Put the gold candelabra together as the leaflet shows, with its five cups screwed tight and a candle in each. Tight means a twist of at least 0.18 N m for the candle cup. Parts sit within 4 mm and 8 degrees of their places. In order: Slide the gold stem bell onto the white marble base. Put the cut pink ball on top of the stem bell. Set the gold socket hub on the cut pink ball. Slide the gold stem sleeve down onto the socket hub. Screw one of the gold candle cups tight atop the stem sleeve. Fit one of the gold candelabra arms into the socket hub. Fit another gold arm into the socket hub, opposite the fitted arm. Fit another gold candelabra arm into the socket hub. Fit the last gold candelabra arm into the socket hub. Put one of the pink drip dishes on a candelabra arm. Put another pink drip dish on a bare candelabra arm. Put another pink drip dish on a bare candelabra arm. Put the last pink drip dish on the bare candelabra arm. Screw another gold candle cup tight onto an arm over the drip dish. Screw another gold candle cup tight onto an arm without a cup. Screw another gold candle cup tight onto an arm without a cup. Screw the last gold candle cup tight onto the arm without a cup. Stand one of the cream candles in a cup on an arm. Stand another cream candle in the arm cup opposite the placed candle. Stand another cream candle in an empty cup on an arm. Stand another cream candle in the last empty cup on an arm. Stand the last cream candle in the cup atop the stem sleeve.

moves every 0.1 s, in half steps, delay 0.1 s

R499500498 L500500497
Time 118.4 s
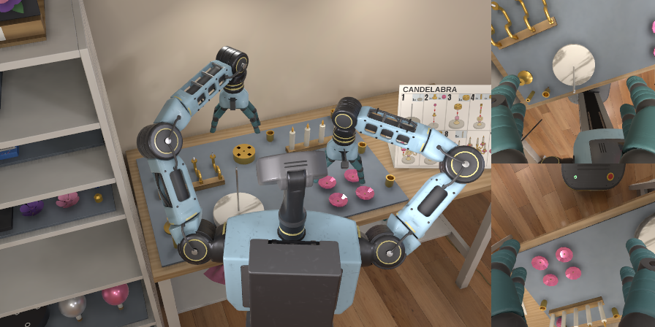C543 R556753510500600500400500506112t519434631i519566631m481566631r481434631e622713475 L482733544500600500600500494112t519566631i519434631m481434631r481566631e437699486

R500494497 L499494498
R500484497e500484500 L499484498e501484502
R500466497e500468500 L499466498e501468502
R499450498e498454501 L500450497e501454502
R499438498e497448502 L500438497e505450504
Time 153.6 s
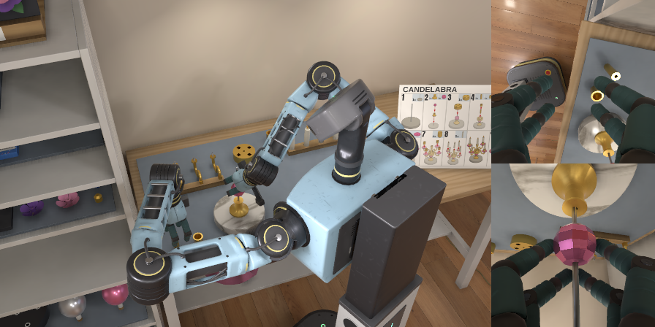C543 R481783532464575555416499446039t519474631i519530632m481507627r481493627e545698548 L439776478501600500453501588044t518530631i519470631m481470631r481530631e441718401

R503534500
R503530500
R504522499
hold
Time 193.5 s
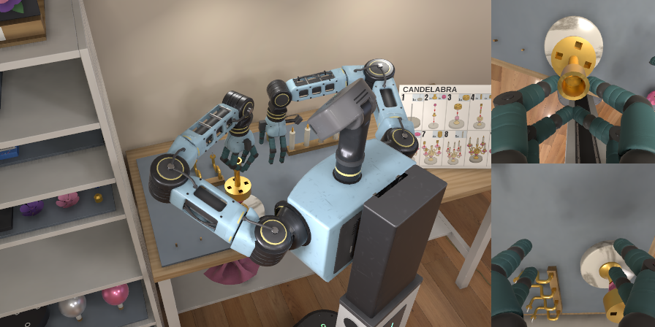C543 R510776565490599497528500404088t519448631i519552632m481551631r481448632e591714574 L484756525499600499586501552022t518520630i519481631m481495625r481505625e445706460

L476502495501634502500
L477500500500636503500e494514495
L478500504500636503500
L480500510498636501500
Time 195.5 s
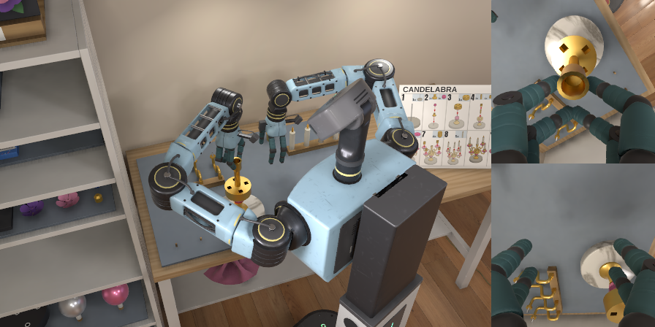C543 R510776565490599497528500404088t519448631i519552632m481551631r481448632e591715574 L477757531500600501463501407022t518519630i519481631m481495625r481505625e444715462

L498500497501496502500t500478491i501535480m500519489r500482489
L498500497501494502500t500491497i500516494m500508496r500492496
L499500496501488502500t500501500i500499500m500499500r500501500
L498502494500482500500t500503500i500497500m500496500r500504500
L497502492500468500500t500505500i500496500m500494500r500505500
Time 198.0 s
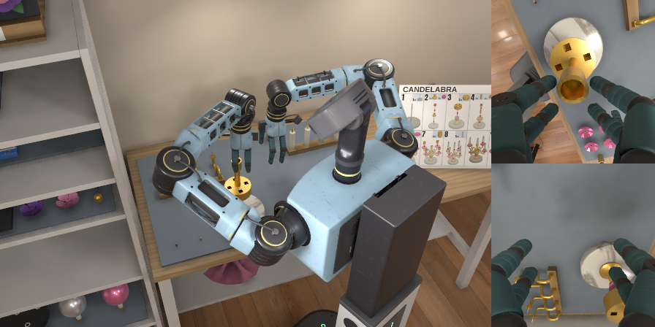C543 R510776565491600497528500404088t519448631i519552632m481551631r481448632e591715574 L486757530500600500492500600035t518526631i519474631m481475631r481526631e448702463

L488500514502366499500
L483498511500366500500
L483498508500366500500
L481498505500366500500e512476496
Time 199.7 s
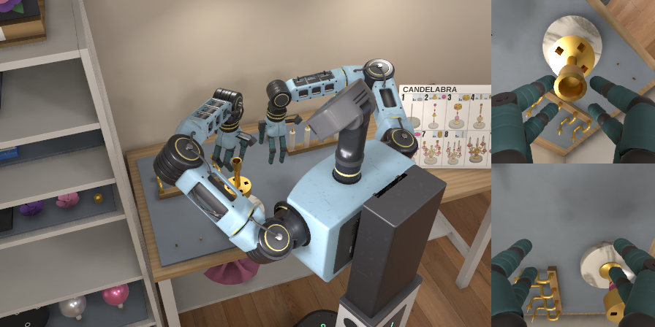C543 R510776565491600497528500404088t519448631i519552632m481551631r481448632e591715574 L478757531500600500445500417035t518526631i519474631m481475631r481526631e453691459

L503496500500502500500t500489497i500517495m500517495r500483495
L503498500500504500500t500482493i500530487m500528487r500472487
L503500500500508500500t500480492i500533484m500530485r500470485
L504500499500524500500m500520489r500480489
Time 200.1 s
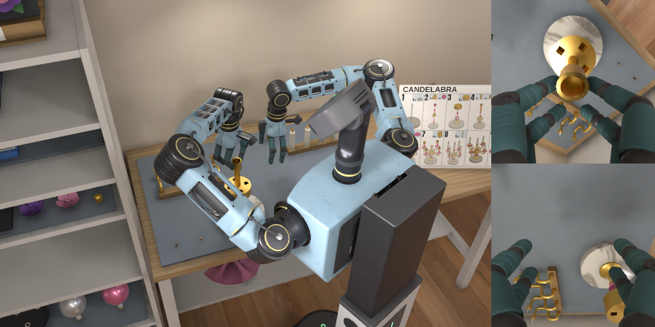C543 R510776565490600497528500404088t519448631i519552632m481551631r481448632e591715574 L478757532500600500444500417025t518520630i519479630m481489627r481511627e453691460

L507500502500544500500t501477491i500534483m500517491r500483491
L511500504500578500500t501476490i500535481m500519490r500481490
L515500506500608500500t500475488i500538478m500521487r500479487
L521500504500628500500t500475489
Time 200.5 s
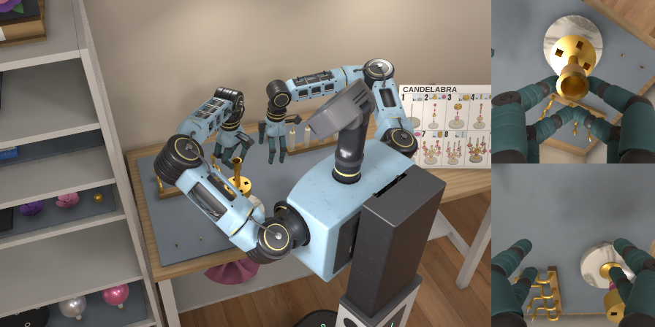C543 R510776565491600497528500404088t519448631i519552632m481551631r481448632e591715574 L478757533500600500425500433023t519519629i519480630m481495625r481505625e453692461

L524500502500636500500e498522517
L523500497500636500500m500521486
L522498493500636500500
L520500487500636500500
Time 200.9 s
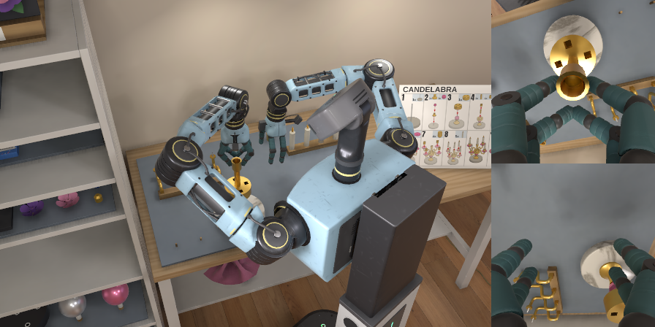C543 R510776565490600497528500404088t519448631i519552632m481551631r481448632e591715574 L482757534500600500400500507023t518519629i519480630m481495626r481505625e452696464

L518500484500636500500
L515500481500636500500
L511500479500636500500
L506500475500636500500e486516491
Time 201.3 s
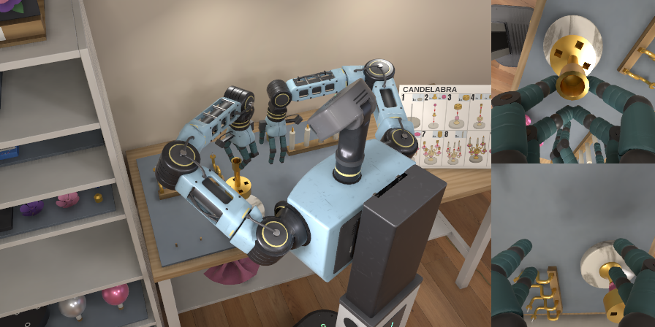C543 R510776565490599497528500404088t519448631i519552632m481551631r481448632e591715574 L486757532500600500439500579023t518519629i519480630m481495626r481505625e450700464

L502500476500636500500
L496500475500636500500
L493500478500636500500
L487500480500636500500
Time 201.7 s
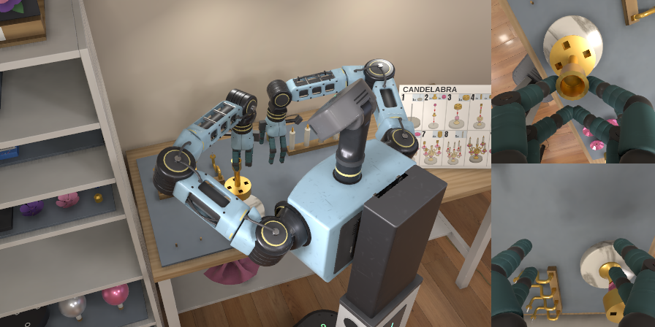C543 R510776565490599497528500404088t519448631i519552632m481551631r481448632e591715574 L487757528500600500518500598023t518519629i519480630m481495626r481505625e448703463

L484500482500636500500
L482500486500636500500
L480500490500636500500e488518487
L478498494500636500500e490516490
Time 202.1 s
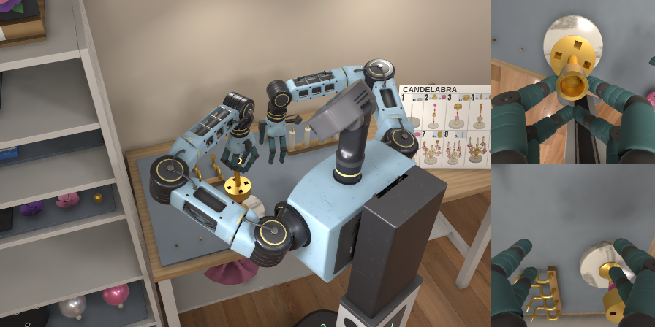C543 R510776565490600497528500404088t519448631i519552632m481551631r481448632e591715574 L485757525500600500586500552023t518518629i519480630m481495626r481505625e445708461

L477500500500636500500e492514493
L479500506500634500500
L480500510500634500500
L482500513500636500500
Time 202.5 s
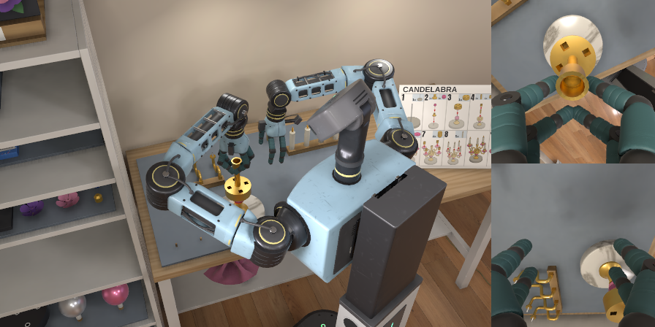C543 R509776565491600497528500404088t519448631i519552632m481551631r481448632e591715574 L481757524500600500596500471023t518519629i519480630m481495626r481505625e443711459

L487500515500636500500
L492500519500636500500
L496500521500636500500
L501500522500636500500e508506517
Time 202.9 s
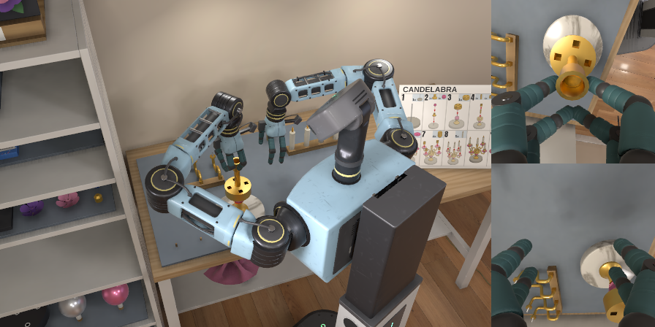C543 R509776565491600497528500404088t519448631i519552632m481551631r481448632e591715574 L477757527500600500543500410023t518519629i519480630m481495626r481505625e443714460

L505500519500628500500e509506518
L505498514500590500500
hold
hold
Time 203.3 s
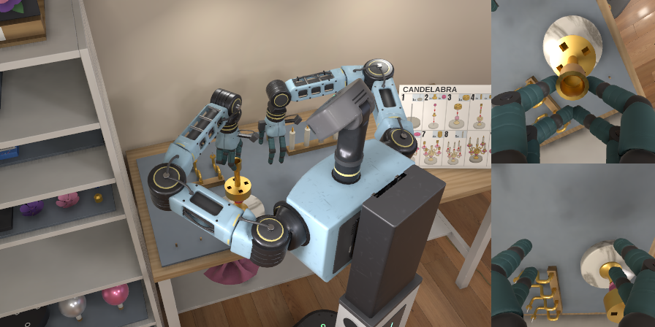C543 R509776565491600497528500404088t519448631i519552632m481551631r481448632e591715574 L477757531500600500469500405023t518519629i519480630m481495626r481505625e444715463

hold
hold
L503500498500498500500t500487496i500521492m500511494r500489494
L505500496500494500500t500499500i500499500m500499500r500499500
L504500495500488500500t500502500i500498500m500498500r500502500
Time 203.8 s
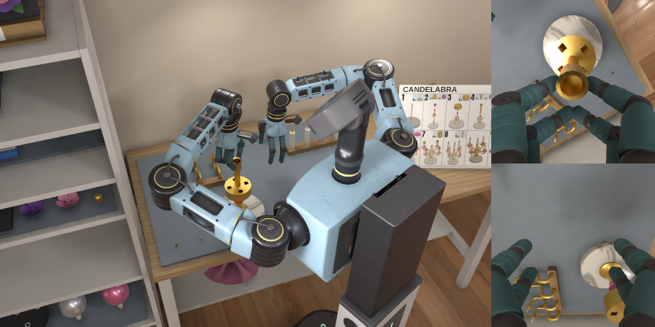C543 R510776565491600497528500404088t519448631i519552632m481551631r481448632e591715574 L477757531500600500463500407023t518519630i519480630m481495626r481505625e444716463

L504500495500482500500t500504500i500496500m500496500r500504500
L502500493500470500500t500504500i500497500m500497500r500504500
L500498490500452500500
L501498484501422502500t500501500i500501500m500491502r500509502
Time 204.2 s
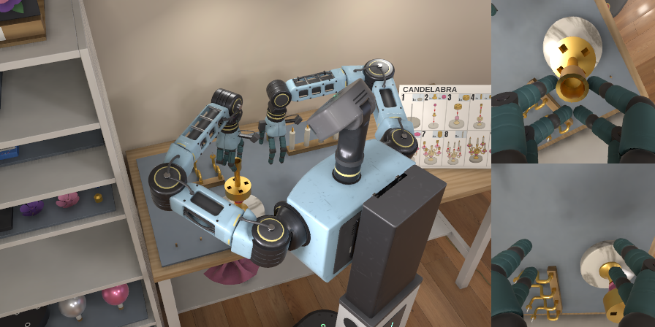C543 R510776565490600497528500404088t519448631i519552632m481551631r481448632e591715574 L478758530500600500473500404031t518523630i519476631m481491626r481509626e444715463

L503498480501392502500i500501500m500488503r500512503
L507498477502374499500t500501501i500500501m500488504r500512504
L510498477502368499500i500499500m500491503r500509503e496484485
L515498481500368500500t500501501m500494502r500506502
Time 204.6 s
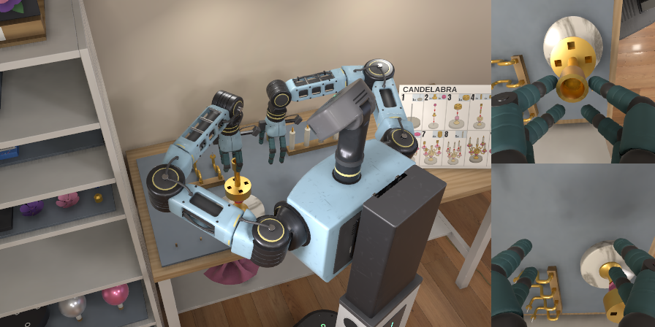C543 R510776565491600497528500404088t519448631i519552632m481551631r481448632e591715574 L478757527500600500531500405032t518524630i519476631m481481629r481519629e443714460

L518498484500366500500m500496501
L520498487500366500500r500502501
L521498491502366499500
L522498496502366499500
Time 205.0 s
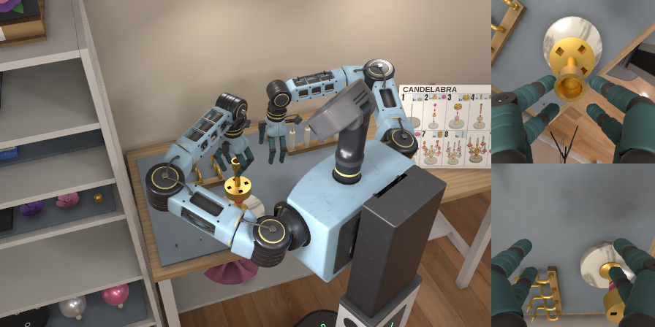C543 R510776565491600497528500404088t519448631i519552632m481551631r481448632e591715574 L481757525499600500591501459035t518525631i519474631m481476631r481524631e443711459

L522500499502366499500e510478507
L521500504500366500500e513476510
L520498510500366500500e515476513
L517498512500366497500e515480516
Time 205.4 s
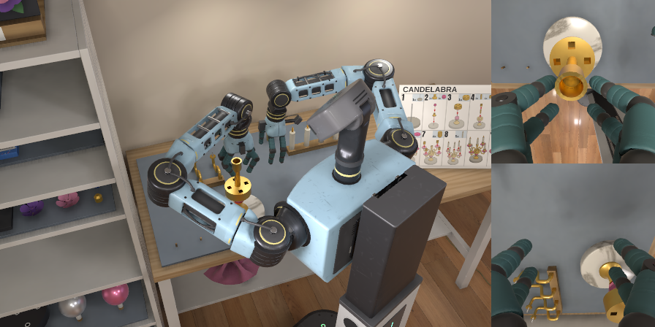C543 R510776565491600497528500404088t519448631i519552632m481551631r481448632e591715574 L484757525499600500592500539035t518525631i519475631m481475631r481525631e444708460

L512498516502366499500e515480513
L508498517502368499500
L505500519500368500500
L502498519500368500500
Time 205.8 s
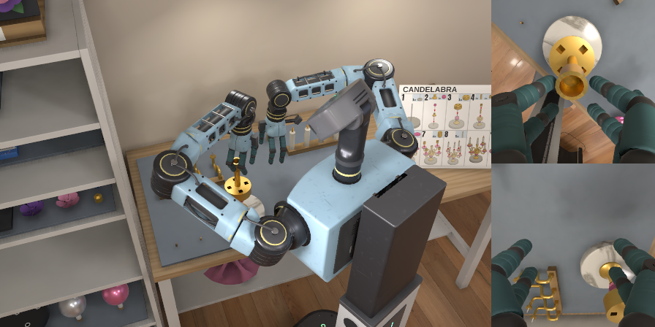C543 R510776565491600497528500404088t519448631i519552632m481551631r481448632e591715574 L487757528500600500533500594035t518525631i519475631m481475631r481525631e447704462

L496500518500366500500
L492498516502366499500
L488500514502366499500e512478503
L486498511500366500500
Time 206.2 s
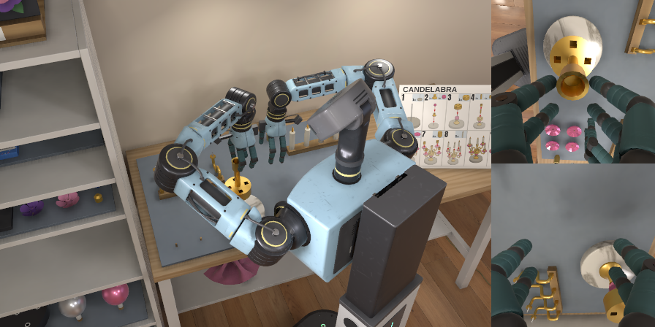C543 R510776565490600497528500404088t519448631i519552632m481551631r481448632e591715574 L486757532500600500453500588035t518525631i519475631m481475631r481525631e450701464

L482498509500366500500
L481498505500368500500
L480500500500368500500
L479498496500368500500
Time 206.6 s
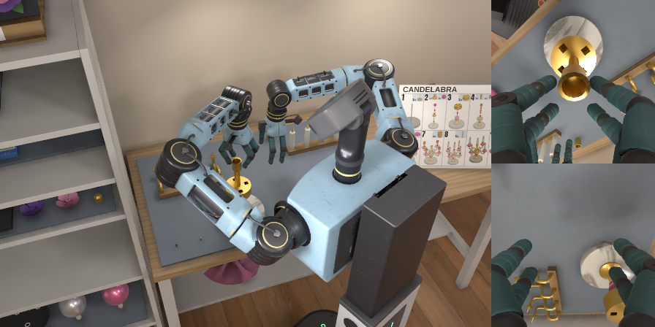C543 R510776565490600497528500404088t519448631i519552632m481551631r481448632e591715574 L483757534500600500403500525035t518525631i519475631m481475631r481525631e451697464

L480498490500366500500
L482498486500366500500e508472484
L485500484500374500500
L490500487501412502500
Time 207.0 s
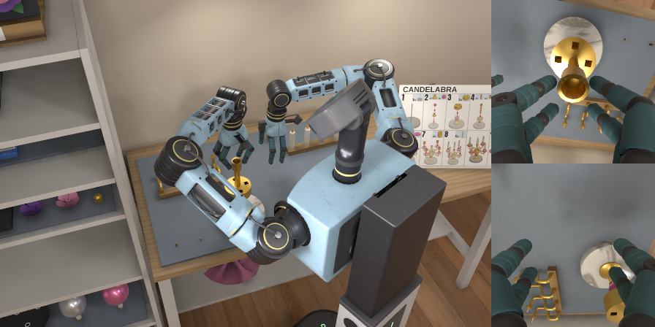C543 R510776565491600497528500404088t519448631i519552632m481551631r481448632e591715574 L480757533500600500416500445035t518525631i519475631m481475631r481525631e452693461

hold
L500498497500488500500
hold
hold
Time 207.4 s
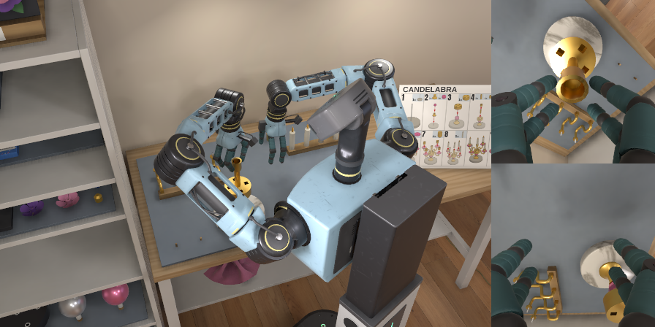C543 R510776565490600497528500404088t519448631i519552632m481551631r481448632e591715574 L478757531499600500443500418035t518525631i519475631m481475631r481525631e453690460

L499500498t500494500i500505500m500505500r500494500
L497500500500502500500t500497499i500503499m500503499r500496499
L497500500500504500500t500489496i500517495m500516495r500483494
L499500498500510500500t500499500i500504500m500504500r500495500
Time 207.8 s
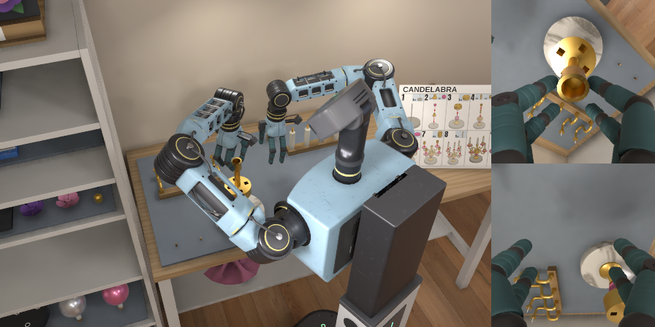C543 R510776565490600497528500404088t519448631i519552632m481551631r481448632e591715574 L478757532500600500443500418029t518522631i519477631m481478631r481522631e453691460

L501500502500524500500t500502501i500498501
L504500502500544500500m500499503r500501503
L509502506500578500500m500501501
L516500508502608499500t500493498i500510497m500507497r500492497
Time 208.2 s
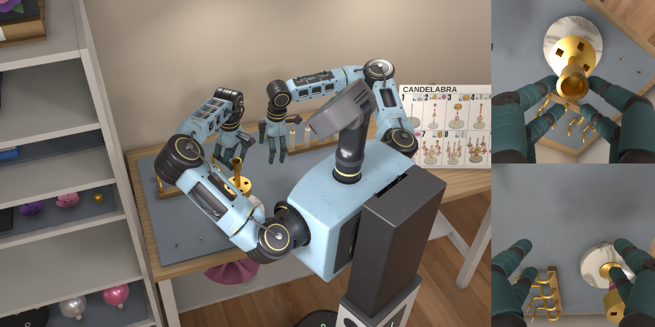C543 R510776565490600497528500404088t519448631i519552632m481551631r481448632e591715574 L478757532500600500432500426029t518522631i519477631m481483630r481516631e453692461

L519500508502626499500t500483494i500526490m500522490r500478489
L521500504501632502500t500475488i500538480m500533480r500467479
L522498499501634502500t500475488i500538478m500529481r500471480
L521498494501636502500t500475488i500539478m500525483r500475483
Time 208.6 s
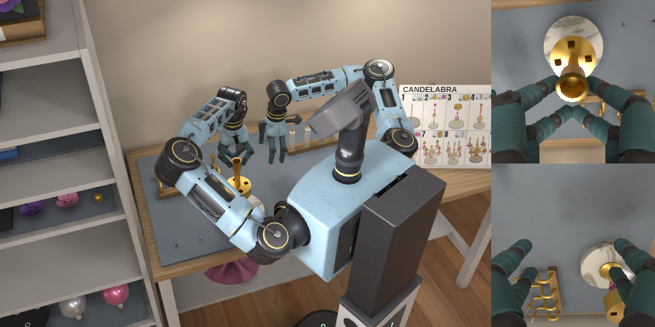C543 R510776565490600497528500404088t519448631i519552632m481551631r481448632e591715574 L481758534500600500401500489023t518519630i519480630m481494626r481505626e452696463

L520498490500636500500
L518498487500634500500i500539477e494518505
L515498483500634500500e492516499
L511498479500634500500e489516496
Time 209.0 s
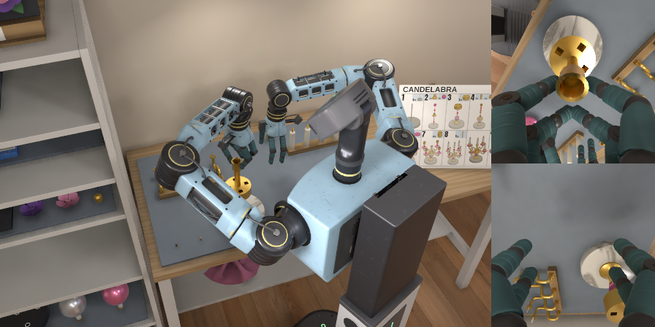C543 R510776565490599497528500404088t519448631i519552632m481551631r481448632e591715574 L485758533500600500425500566023t518518630i519480630m481494626r481504626e450700464

L507498477501636502500e487518492
L503498478501636502500e486520491
L497498477501636502500e484520489
L493498478500634500500e483522488
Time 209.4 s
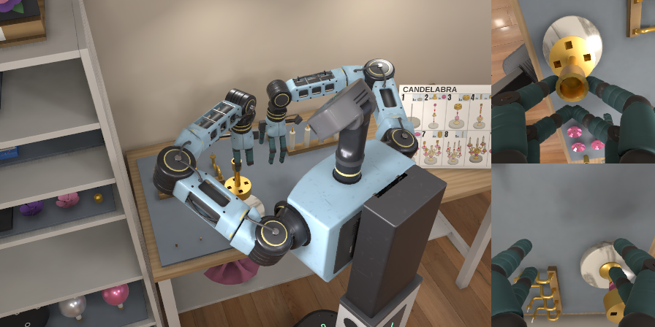C543 R510776565490599497528500404088t519448631i519552632m481551631r481448632e591715574 L487758529500600500499500600023t518518630i519480630m481494626r481504626e448703463

L490498480500634500500e483520485
L487498482500634500500
L483498485500636500500
L480498490500636500500
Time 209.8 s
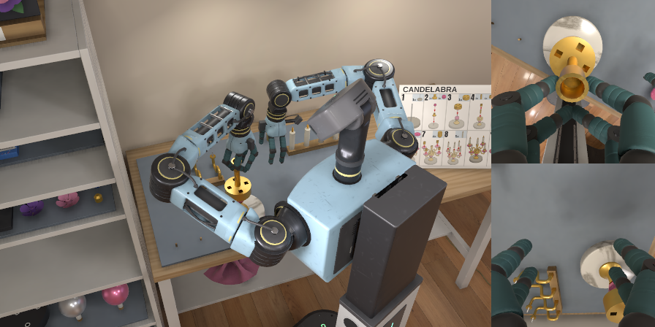C543 R510776565490600497528500404088t519448631i519552632m481551631r481448632e591715574 L485758526500600500574500568023t518518630i519480630m481494626r481504626e445707461

L478498494502636499500
L478498497502634499500
L480498503503634500500e494514495
L480498507501634502500
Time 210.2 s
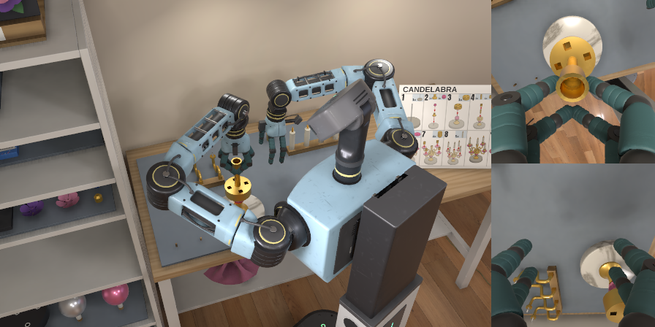C543 R510776565490600497528500404088t519448631i519552632m481551631r481448632e591715574 L482758524500600500600500490023t518519630i519480630m481494626r481504626e443711459

L483498511501636502500
L485498514500636500500
L489498518500634500500
L493498520500634500500
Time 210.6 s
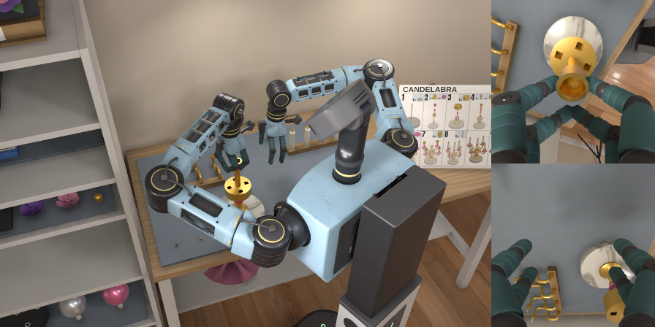C543 R510776565491600497528500404088t519448631i519552632m481551631r481448632e591715574 L478758526500600500559500419023t518518630i519480630m481494626r481504626e442714459

L497498520500634500500e507508515
L502498519500628500500e509504518
L502498513500588500500
L502498506501544502500
